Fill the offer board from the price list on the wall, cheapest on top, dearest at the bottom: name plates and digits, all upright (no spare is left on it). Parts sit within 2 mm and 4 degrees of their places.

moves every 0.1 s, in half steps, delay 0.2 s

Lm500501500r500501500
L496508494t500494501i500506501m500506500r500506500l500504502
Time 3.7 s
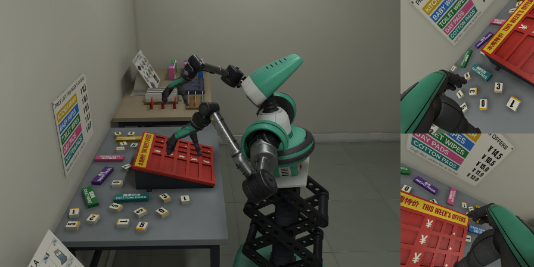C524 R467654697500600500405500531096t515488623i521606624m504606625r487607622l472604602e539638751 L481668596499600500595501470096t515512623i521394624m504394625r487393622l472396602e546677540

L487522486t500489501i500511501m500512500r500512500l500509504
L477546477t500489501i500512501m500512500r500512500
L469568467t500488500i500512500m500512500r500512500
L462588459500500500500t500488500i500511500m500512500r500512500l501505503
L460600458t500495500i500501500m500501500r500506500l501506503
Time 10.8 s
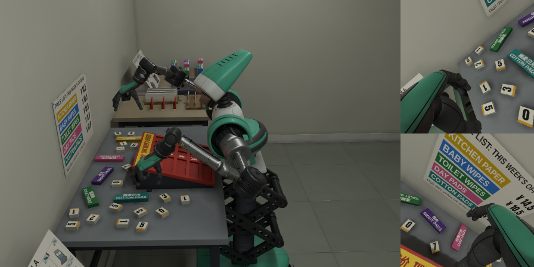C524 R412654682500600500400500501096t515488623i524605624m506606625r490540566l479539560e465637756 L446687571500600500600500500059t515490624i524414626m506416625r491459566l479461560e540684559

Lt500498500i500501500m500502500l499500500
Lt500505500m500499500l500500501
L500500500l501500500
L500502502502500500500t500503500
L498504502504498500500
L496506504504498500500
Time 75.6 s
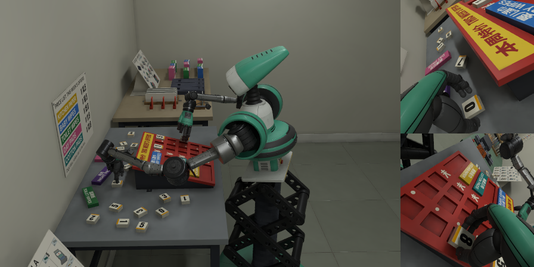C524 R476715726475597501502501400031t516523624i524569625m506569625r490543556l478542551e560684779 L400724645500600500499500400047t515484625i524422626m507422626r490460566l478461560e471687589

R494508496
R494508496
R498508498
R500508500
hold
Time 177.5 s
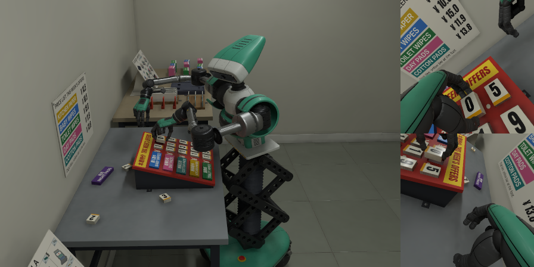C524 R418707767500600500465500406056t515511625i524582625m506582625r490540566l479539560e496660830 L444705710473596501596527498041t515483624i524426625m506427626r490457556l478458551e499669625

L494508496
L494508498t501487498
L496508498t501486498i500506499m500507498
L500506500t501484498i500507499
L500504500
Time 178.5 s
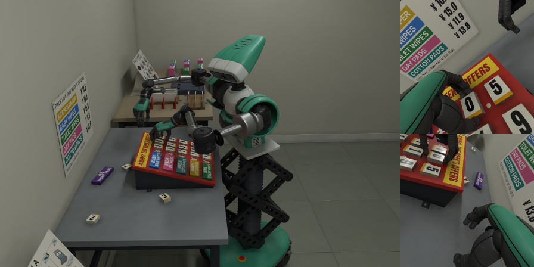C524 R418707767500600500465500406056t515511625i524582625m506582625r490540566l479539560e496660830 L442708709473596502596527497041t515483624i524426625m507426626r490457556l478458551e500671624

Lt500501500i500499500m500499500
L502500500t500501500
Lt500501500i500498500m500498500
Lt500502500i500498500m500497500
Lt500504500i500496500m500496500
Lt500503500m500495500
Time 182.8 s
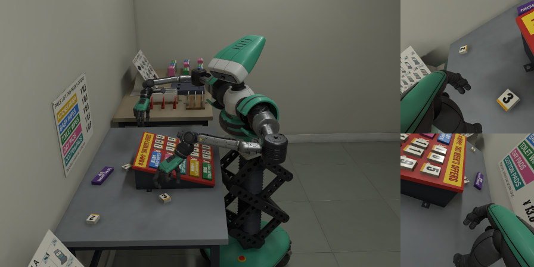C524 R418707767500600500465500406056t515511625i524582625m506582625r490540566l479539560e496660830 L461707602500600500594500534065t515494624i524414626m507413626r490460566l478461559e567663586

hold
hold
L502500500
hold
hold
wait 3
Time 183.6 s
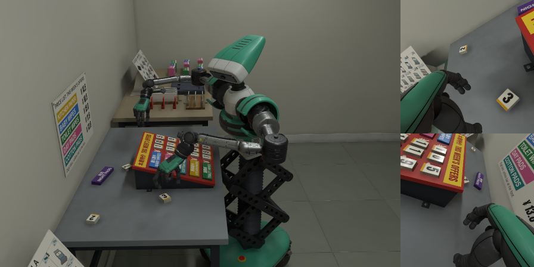C524 R418707767500600500465500406056t515511625i524582625m506582625r490540566l479539560e496660830 L461707602500600500594500534065t515494624i524414626m507413626r490460566l478461559e567663586

hold
hold
hold
hold
hold
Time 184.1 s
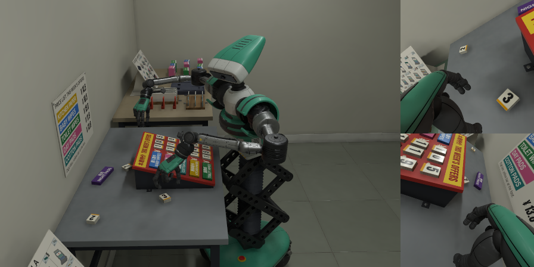C524 R418707767500600500465500406056t515511625i524582625m506582625r490540566l479539560e496660830 L461707602500600500594500534065t515494624i524414626m507413626r490460566l478461559e567663586

done
